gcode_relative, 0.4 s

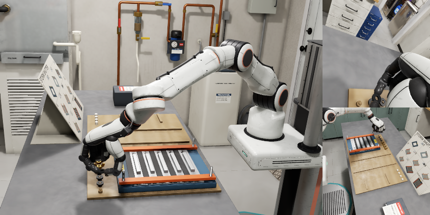R 764 353 61, 0 -1 -100, 86 -51 1, 6, tips 24 45 154, 26 82 157, 9 63 90, -14 59 81, -31 59 73. Base. Camera 795 1361 645, -19 -92 -34, -98 18 5

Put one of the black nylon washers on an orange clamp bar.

G91 G1 X-45.2 Y-38.7 Z42.7 A-0.1 B0.3 C18.5 S0.0
M100 (ring) 0.4 1.5 -0.8
